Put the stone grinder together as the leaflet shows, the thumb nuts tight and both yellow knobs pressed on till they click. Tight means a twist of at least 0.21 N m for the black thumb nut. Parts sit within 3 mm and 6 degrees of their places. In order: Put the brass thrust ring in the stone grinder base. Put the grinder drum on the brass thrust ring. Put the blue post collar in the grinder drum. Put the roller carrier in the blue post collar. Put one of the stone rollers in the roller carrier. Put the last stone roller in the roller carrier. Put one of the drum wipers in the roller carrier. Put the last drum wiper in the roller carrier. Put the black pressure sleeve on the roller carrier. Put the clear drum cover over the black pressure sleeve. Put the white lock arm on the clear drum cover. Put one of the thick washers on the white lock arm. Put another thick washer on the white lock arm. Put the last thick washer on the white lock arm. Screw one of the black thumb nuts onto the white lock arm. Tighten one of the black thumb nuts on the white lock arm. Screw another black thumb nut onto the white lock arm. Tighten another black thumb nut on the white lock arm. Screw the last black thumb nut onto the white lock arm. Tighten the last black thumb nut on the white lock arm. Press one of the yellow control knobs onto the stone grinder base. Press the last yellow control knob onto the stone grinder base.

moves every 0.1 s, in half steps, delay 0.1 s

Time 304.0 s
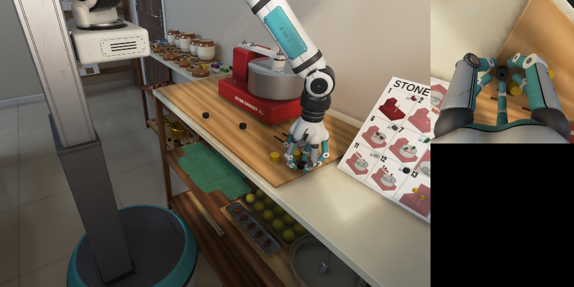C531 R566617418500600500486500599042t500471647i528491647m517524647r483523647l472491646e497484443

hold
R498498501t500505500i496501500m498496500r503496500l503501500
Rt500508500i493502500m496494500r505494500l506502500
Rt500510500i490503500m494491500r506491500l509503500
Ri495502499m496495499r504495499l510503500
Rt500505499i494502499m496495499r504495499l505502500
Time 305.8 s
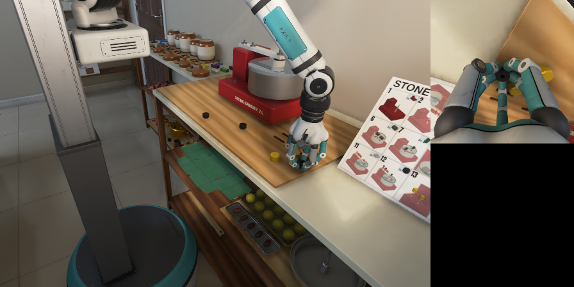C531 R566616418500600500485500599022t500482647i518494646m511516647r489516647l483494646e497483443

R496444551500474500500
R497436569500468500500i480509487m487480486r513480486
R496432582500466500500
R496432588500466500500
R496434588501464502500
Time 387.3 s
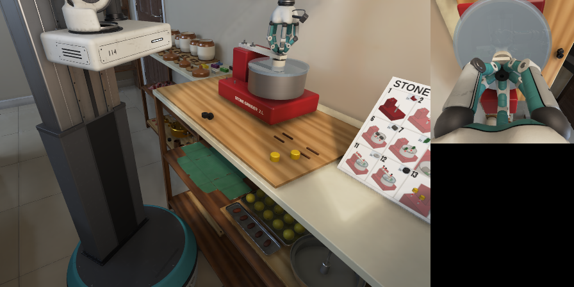C531 R563557524500600501414500550022t500482646i517494646m512515646r489516646l481494646e479449485

R498496501500606500500r513481486
R498496501500608500500
R498496499500608500500m485484487l521504487
R498496499500606500500
R498496499500606500500
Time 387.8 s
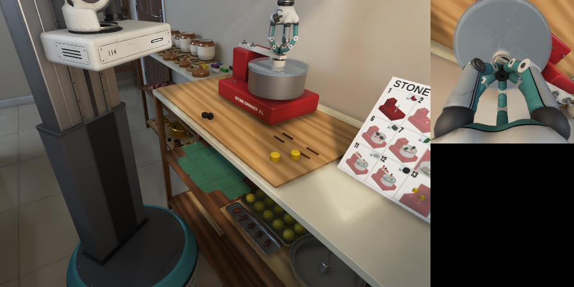C531 R563557524501600500495500600022t500482646i517495646m512515646r489516646l481495646e479449485

R499496498500608500500
R499496498500608500500
R499496498500606500500
R499496498500606500500
R499496496500608500500
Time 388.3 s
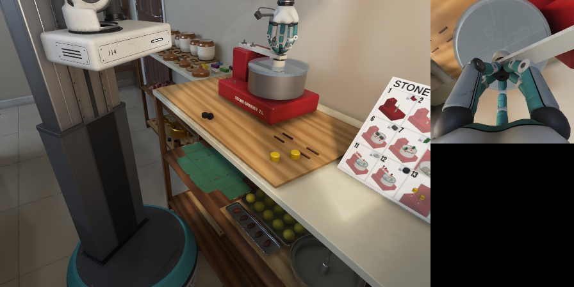C531 R563557524500600500581500559022t500482646i517494646m512515646r489516646l482494646e479450486

R499494496499608498500
R499494496499606498500
R499496496500606500500
R499494496500608500500
R497494497500608500500
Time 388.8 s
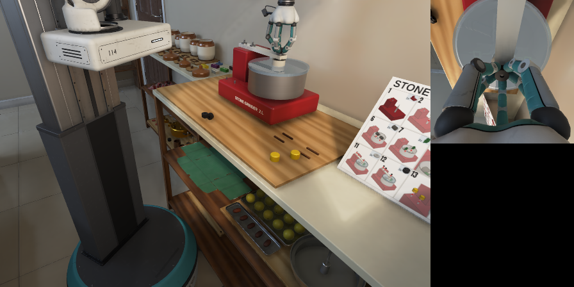C531 R563557524499600499593500464022t500482646i517494646m512515646r489516646l482494646e480450486

R497494497499606498500
R497494497499606498500
R497494497500608500500m484485487r512481487l521503488
R496494495500608500500
R497494497500606500500
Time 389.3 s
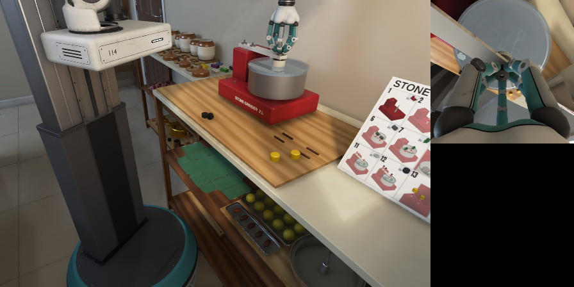C531 R564557524499600500520500402022t500482646i517494646m511515646r488516646l482494646e480450486

R495494497500606500500
R495494497500608500500
R495494497500608500500
R495494497500594500500
R496494499498554501500
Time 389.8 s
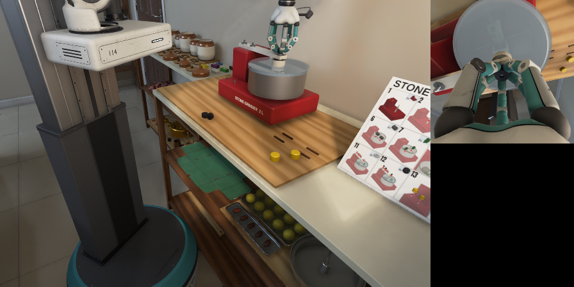C531 R564557524499600501429500429022t500481646i517495646m511515646r488515646l481493646e480450485

R496494499
Ri482506489m486485488r513483488
Rt500511494i488504493m489490492r510487492l515503492
Rt500508496i492503496m493493495r507492495l510502495
R496496499t500502499i498501499m498498499r502498499l503500499
Rt500500499i500500499m500500499r500500499l500500499
Rt500499500i500500499m500500499l500500499
R496498499500498500500i500500499m500500499r500500499l500500499
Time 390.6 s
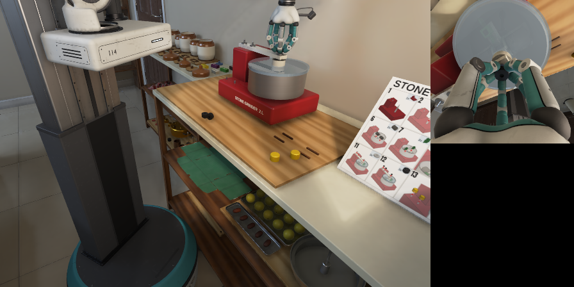C531 R563557524499600500420499440025t500479647i519494646m512516646r487517647l480493647e480450486

Ri501500500m500501500r499500500l499500500
R496498499499486498500t500497500i503499500m502503500r498503500l497499500
R498498499500448500500t500493499i507498500m504506500r496506500l494498500
R498498499500410500500t500492499r497505500
R498498499502396499500t500496500l497499501
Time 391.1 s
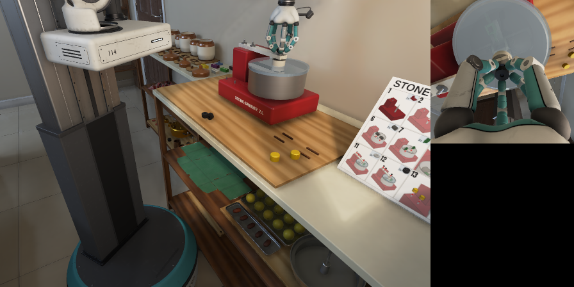C531 R563557524499600500439499421035t500474646i523493646m515520646r484520646l476492646e480450486

R496496499502394499500r500501500
R498496499500394500500t500501500
R498498499500394500500t500501500
R496498499500394500500
R496498499500392500500
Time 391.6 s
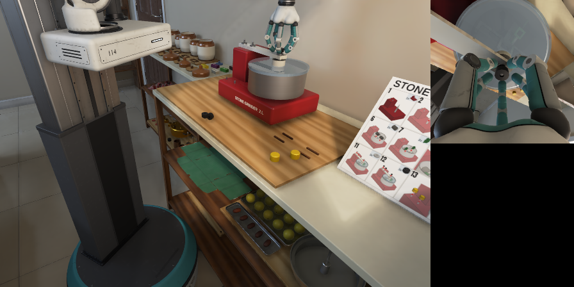C531 R563557524499600500532500405039t500472646i526492646m516522646r484522646l474491647e480450486

R498498499500392500500
R498498499500394500500
R498496499500394500500
R496496499500394500500
R496498499500394500500
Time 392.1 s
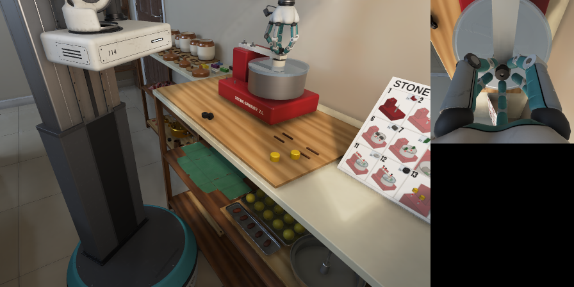C531 R563557524500600499597500476039t500473647i526492646m516522646r484522646l474491647e480450486

R498498499500394500500
R498498499500394500500
R498498499500394500500
R496498499500394500500
R496496499500394500500
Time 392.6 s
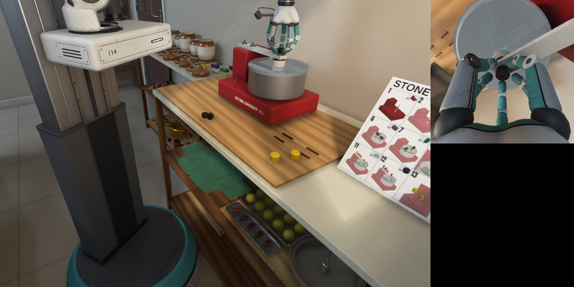C531 R563557524500600499573500568039t500473647i526492646m516522646r484522646l474491647e480450486

R498496499500392500500
R498498499500392500500
R498498499500394500500
R496498499500394500500
R496498499500394500500
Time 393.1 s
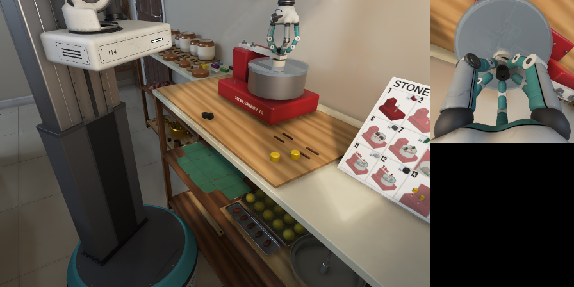C531 R564557524500600500483500599039t500473647i526492646m516522646r484522646l474491647e479450486

R496498499500394500500
R498496499502394499500
R498496499502394499500
R498498499500394500500
R496498499499392498500
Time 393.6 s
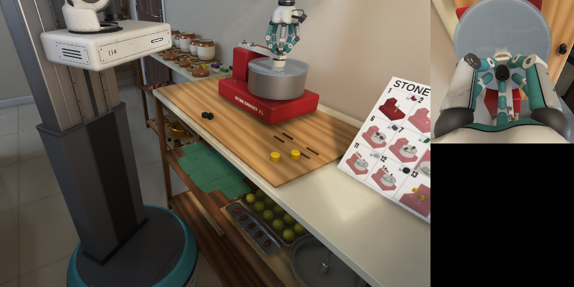C531 R563557524500600501408499540039t500473647i526492646m516522646r484522646l474491647e480450485

R496498499500396500500
R496496499500430500500
R498498499500472500500
hold
hold
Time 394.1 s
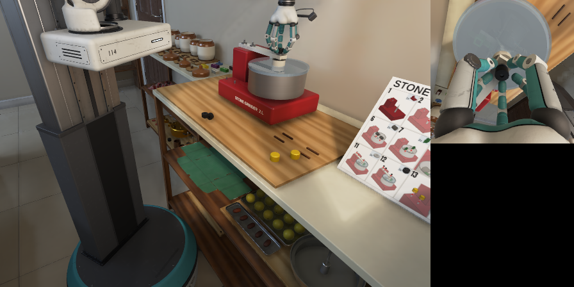C531 R563557524499600500402499479039t500473647i526492646m516522646r484522646l474491647e480450486

Rt500503500i498500500m499498500r501498500l504502499
Rt500506500i495501500m497496500r503495500l507503499
Rt500509500i492502500m495493500r505493500l509504499
Rt500505500i491503500m494492500r506492500l505502500
Rt500505500i496501500m497496500r503496500l499500500
Rt500500499i496502500m500499500r500500499l499499500
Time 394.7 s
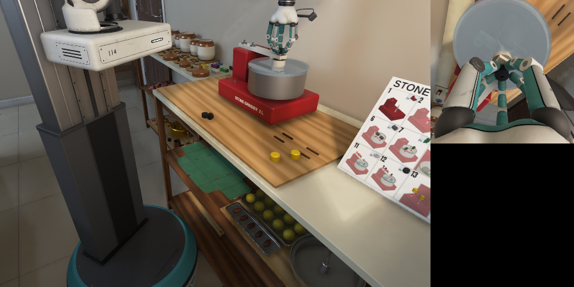C531 R563557524499600500402500479026t500480647i520494646m512517647r487517647l480494647e480450486

Rt500506497i494502496m496494496r505493495l509503496
Rt500513493i486505491m490487491r511485490l518506491
Rt500514493i485505490m489486490r512484489l519506490
Rt500512494i486504492m491488492r510486491l515505492
R496496499500516500500
R496496499500556500500
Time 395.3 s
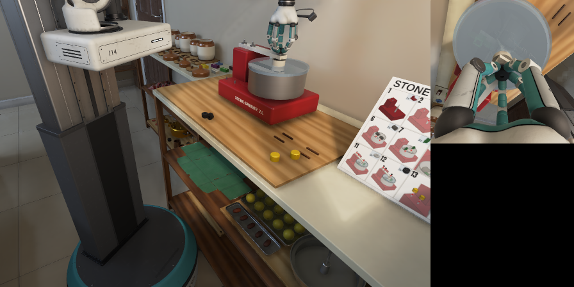C531 R563558524499600500402499479022t500481646i517495646m511515646r488516646l482494646e480450486

R496496499499590498500m490488492
R498496499499604498500t500513493i485505491m489487490r510484490l517504491
R498496499500608500500t500514492i483506490m487485489r512482488l520505489
R498496499500608500500t500516491i481507488m485484487r513481486l522505487
R498496499500606500500
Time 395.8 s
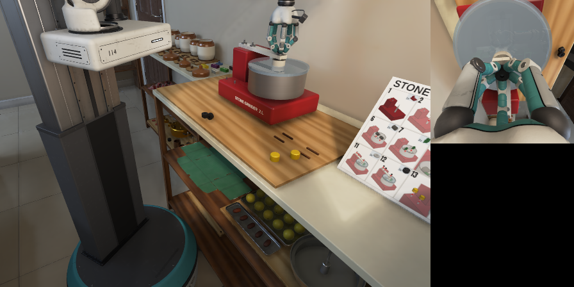C531 R563558524500600500415500553022t500481646i517494646m512514646r489516646l482495646e480450486

R498496499500606500500r513481487
R498496499500608500500
R498496499500608500500
R498496499500606500500
R498496499500606500500
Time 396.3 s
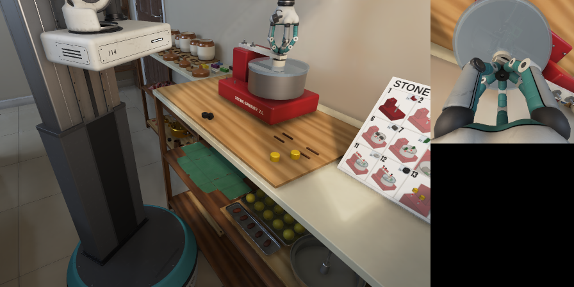C531 R563558524500600500499500600022t500481646i517494646m512515646r489516646l482495646e479450486

R498496499500606500500
R498496499500608500500
R498496499500608500500
R498494499500606500500
R498494499500606500500
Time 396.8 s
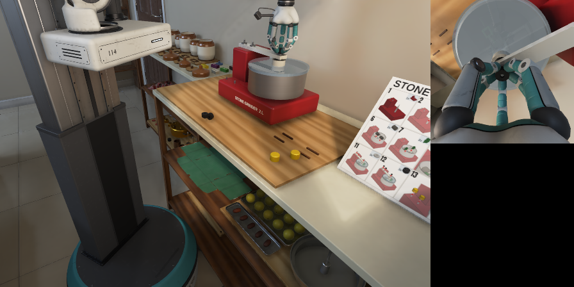C531 R563558524500600500583500555022t500481646i517494646m512515646r489516646l482495646e480450486

R497496497500606500500
R497494497500608500500m484485487l521504488
R497494497500608500500
R497494497500606500500
R497494497500606500500
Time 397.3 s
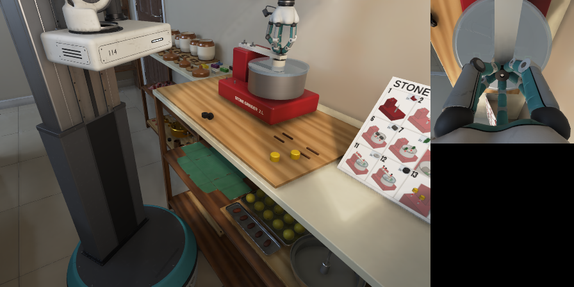C531 R563558524500600500592500460022t500481646i518495646m511515646r489516646l482494646e480450486

R497494497500608500500
R497494497500608500500m485484487r514482487l520507488
R497494497500606500500
R497494497500606500500
R497494497498608501500
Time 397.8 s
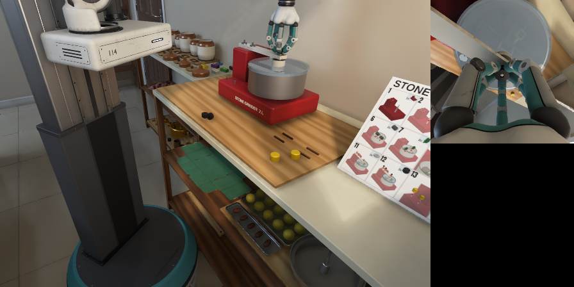C531 R563558524499600500517500401022t500481646i518495646m511515646r488516646l482493646e480450486

R497494497498608501500
R495494497499606498500
R495494497499602498500
R495494497500566500500
R498494499500526500500
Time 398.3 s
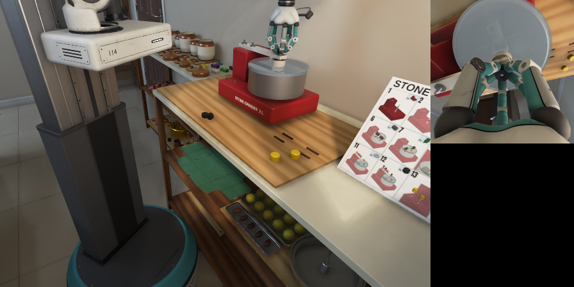C531 R563558524500600500427500431022t500481646i518495646m511515646r488516646l482494646e480450486

hold
Ri480505488m486483487l521507487
Rt500513493i484504491m489486490r512485490l517506490
Rt500505498i494501497m495495497r505494497l507502497
R495496497t500499500i501500500m500501500r499500500l499500500
R495498497500498500500
Rt500500499m500501499r500501499
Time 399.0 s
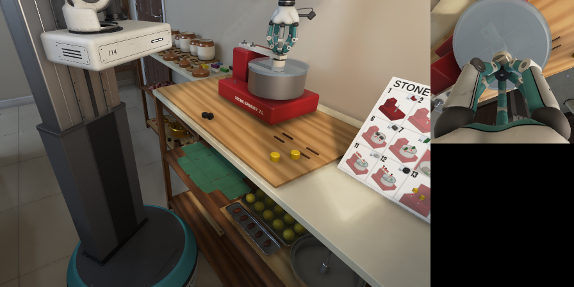C531 R563558524500600500420500440024t500480647i519494646m511516646r488516647l481493647e480450485

R498498499t500500499i500500499r500501499l500500499
R496498499500494500500t500498500i502499500m502502500r499502500l498500500
R496498499500460500500t500494500i507498500m504505501r497505500l494498500
R496496499500418500500t500494500l494498500
R498498499500398500500l496499500
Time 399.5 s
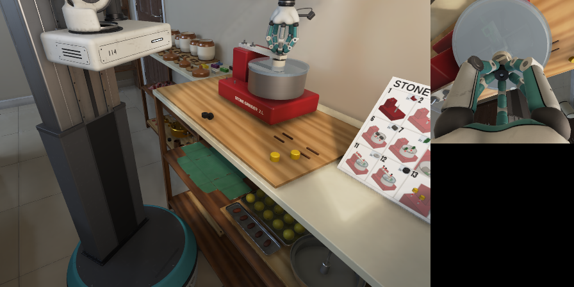C531 R563558524499600500428500430031t500476647i521494646m513519646r486519647l478492647e480450486

R498498499500394500500i502499501
R498498499500394500500m501501500
R496496501502394499500
R496496499502394499500
R498496499500394500500
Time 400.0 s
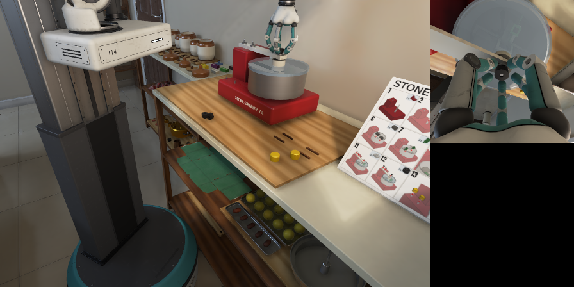C531 R563558524499600500517500402039t500472646i526492647m516522647r484522647l474491647e480450486

R498498499500394500500
R496498499500394500500
R496498499500394500500
R498498499500392500500
R498498499500392500500
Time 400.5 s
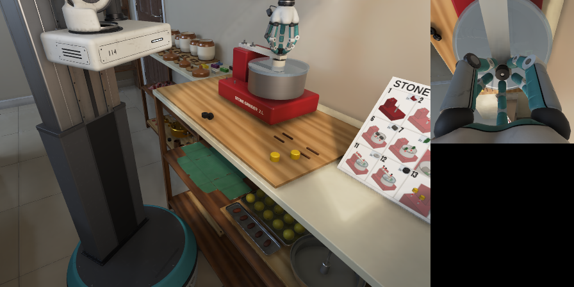C531 R563558524500600499592500461039t500472646i526492647m516522647r484522647l474491647e480450486

R498498499500394500500
R496498499500394500500
R496498499500394500500
R498496499502394499500
R498496499500394500500
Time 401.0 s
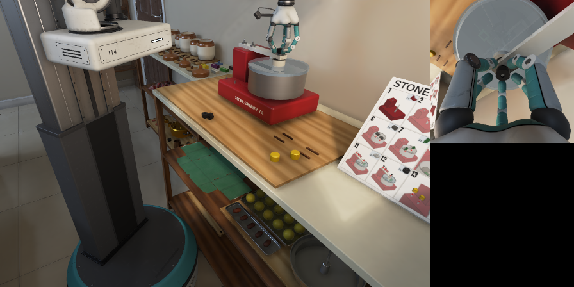C531 R563558524500600499583500556039t500472646i526492647m516522647r484522647l474491647e480450486

R498498499500394500500
R496498501500394500500
R496498499500394500500
R496496499500394500500
R498498499500394500500
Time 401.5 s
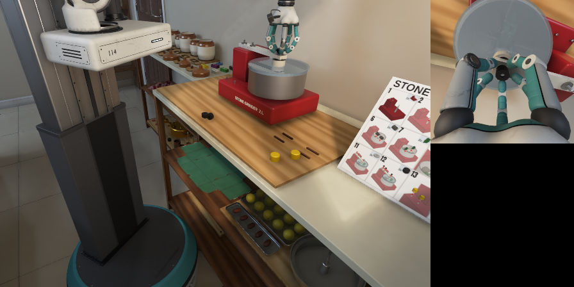C531 R563558524500600500499500600039t500472646i526492647m516522647r484522647l474491647e480450486

R498498499500394500500
R498498499500394500500
R496496499502392499500
R496498499502394499500
R498498499500422500500
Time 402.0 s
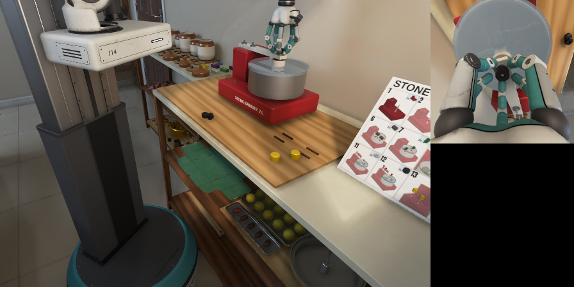C531 R563558524500600500415499553039t500472646i526492647m516522647r484522647l474491647e480450486

R498498499499464498500
hold
hold
R496496499500500500500i499500500m500499500
Rt500503500i496501500m498496500r502497500l504501500
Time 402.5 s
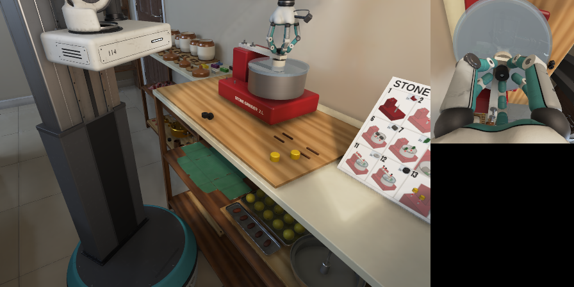C531 R563558524500600500402500520039t500472646i526492647m516522647r484522647l474491647e480450486

Rt500507500i493502500m496494500r504494500l507502500
R498498499t500510500i493502500m497496500r506492500l510503500
Rt500505500m496495500r503496500l505502500
Rt500505500i495502500m496495500r503496500l503501500
Rt500504498i494502497m496495497r504495497l507502497
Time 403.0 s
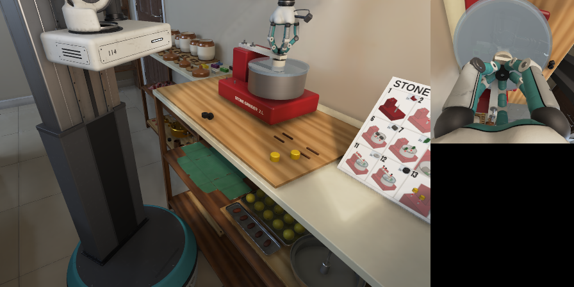C531 R563558524500600500402500520025t500480647i520494647m513517647r488517647l480493648e480450486

Rt500509495i487504492m492489492r509488492l515505492
Rt500511493i484505490m491487490r511485489l518506489
R498498499500528500500i485505491r510486490l517506490
R496496499500570500500i486505492r509486491
R496496499500598500500t500510495l516506491
R498496499500606500500i485506491m490487491r509485490l517506490
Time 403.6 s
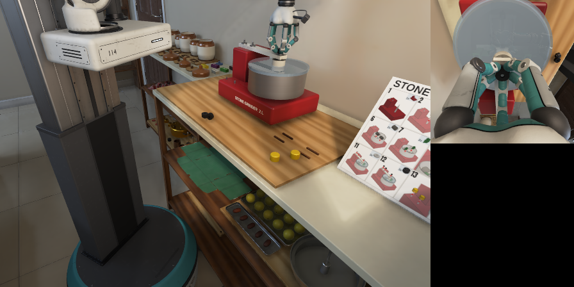C531 R563558524500600500410500543022t500482646i518494646m512515646r489516646l482494647e480450486

R498496499500606500500t500513493i482507489m488485489r510482488l520507488
R498496499500606500500t500515492i480508487m487483487r511480486l522507486
R498496499500606500500
R498496499500606500500t500514492
R498496499500606500500
